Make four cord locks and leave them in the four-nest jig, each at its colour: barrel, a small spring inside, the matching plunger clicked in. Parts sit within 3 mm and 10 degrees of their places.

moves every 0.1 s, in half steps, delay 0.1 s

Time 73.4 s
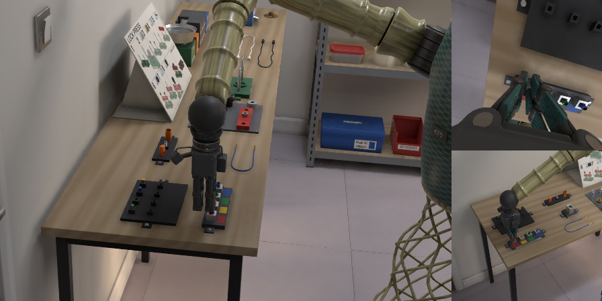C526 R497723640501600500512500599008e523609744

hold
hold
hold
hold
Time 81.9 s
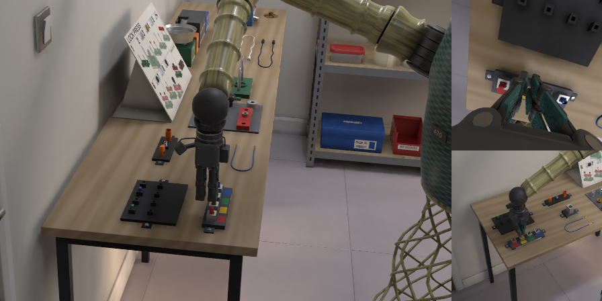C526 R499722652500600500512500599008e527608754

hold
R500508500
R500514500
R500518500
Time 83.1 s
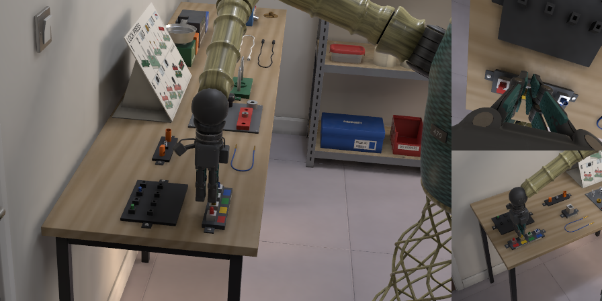C526 R499723652501600500512500599016e527608754

hold
hold
hold
R502488501
R500478500
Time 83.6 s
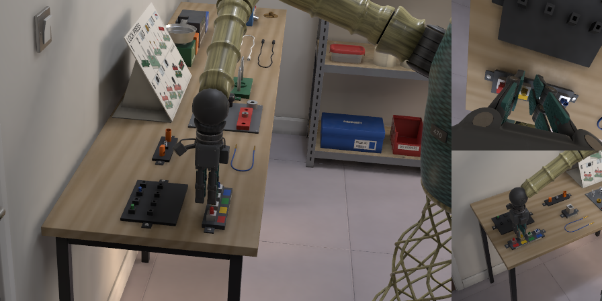C526 R499723652500600500512500599020e527608754

R490476497
R476480495
R454488495
R433496493
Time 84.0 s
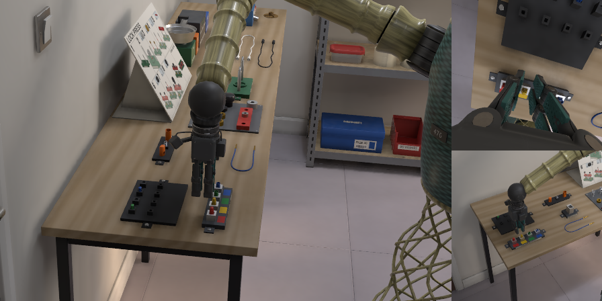C526 R495718651500600500512500599020e527607755

R422500490
R416500488
R414498489
R414500489
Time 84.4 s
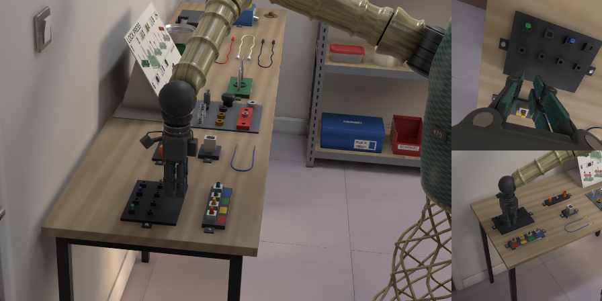C526 R477718649501600500512500599020e525610749

R412500489
R414500489
R423502492501500502500
R434506491
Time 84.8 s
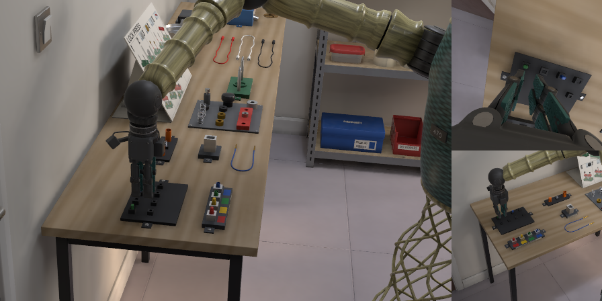C526 R458718647501600500512500599020e521616741

R452512492
R472520496
R488516499
R498510499
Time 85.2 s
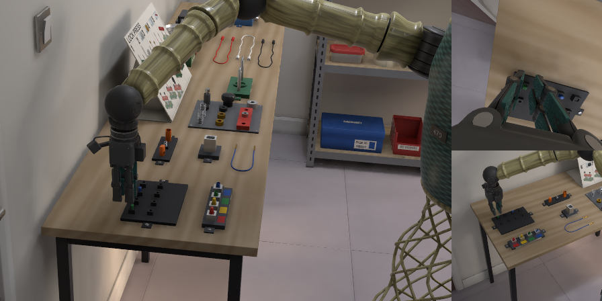C526 R449721646500600500512500599020e519621734

R500506500
hold
hold
R502500499
hold
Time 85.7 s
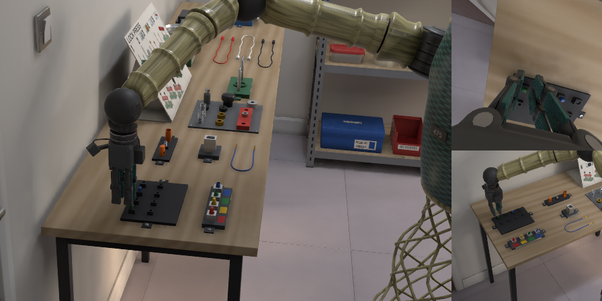C526 R448722646500600500512500599020e519622734

hold
hold
R502508501
R502516501
R502518501
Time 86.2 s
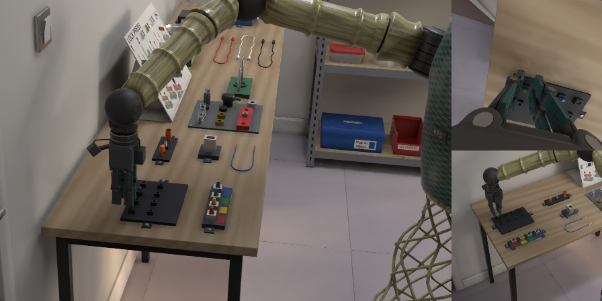C526 R449723646500600500512500599020e518622734

R500512500
R502506499
hold
hold
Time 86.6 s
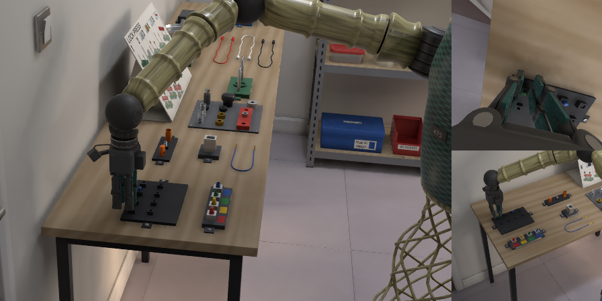C526 R449726646500600500512500599020e518623734

R500500500500500500486
hold
hold
hold
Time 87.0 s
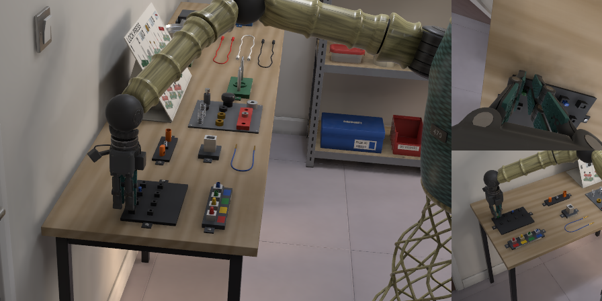C526 R449726646500600500512500599008e518623734

hold
R500498500500500500497
hold
hold
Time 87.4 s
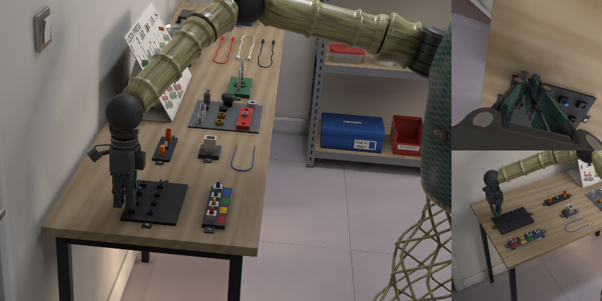C526 R449726646500600500512500599008e518623734

hold
R502490499
R502478499
R512466503
R524464509
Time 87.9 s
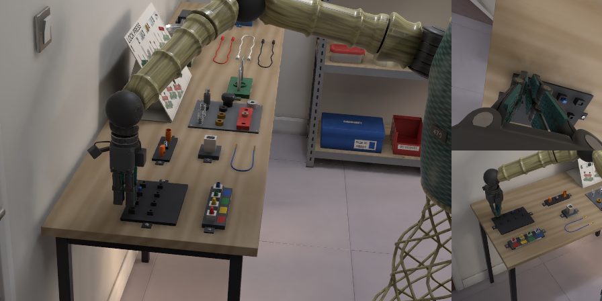C526 R449723646500600500512500599008e518622734

R546472515
R565486521
R576494526
R583498528
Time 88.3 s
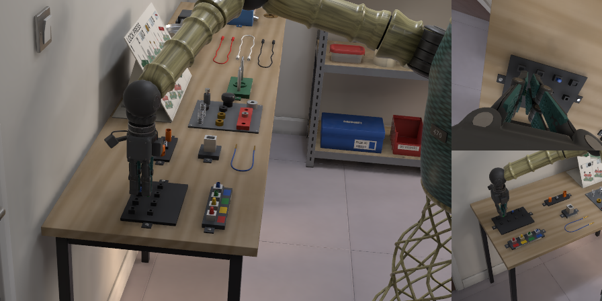C526 R460718650499600500512500599008e521616742

R587500530e522470552
R587500530e523472550
R587498530e521482550
R587498530
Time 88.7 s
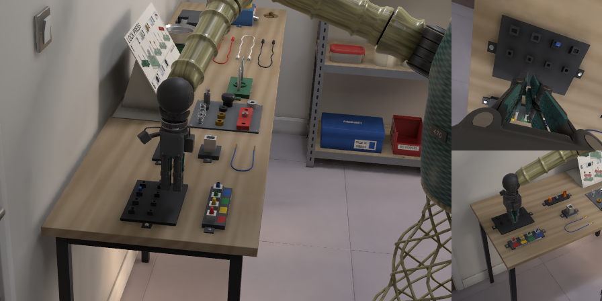C526 R479718657499600500512500599008e526610754

R578496527
R567494521
R547494516
R531496509
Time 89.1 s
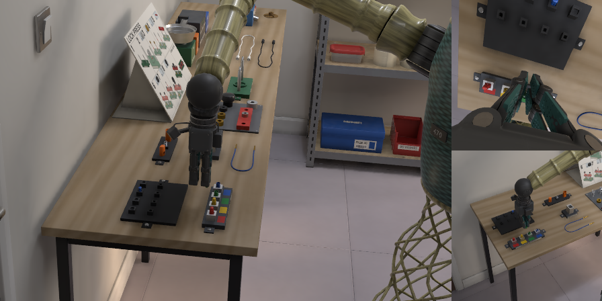C526 R495717662499600500512500599008e531607764

R513502504
R504506501
R500506500
hold
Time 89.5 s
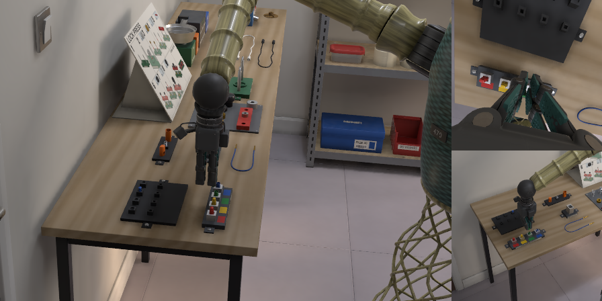C526 R498718663500600500512500599008e531607766

R501502498
hold
hold
R500498500
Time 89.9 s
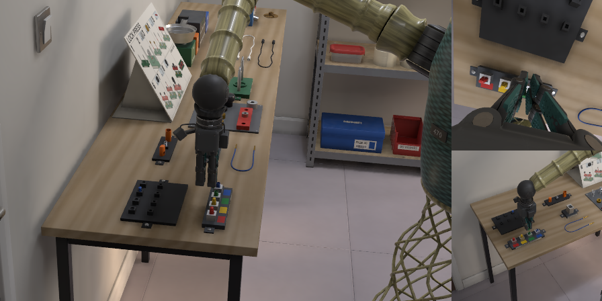C526 R498718663500600500512500599008e531607766

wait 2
R507502498
R511504497
R509506498
R504508499
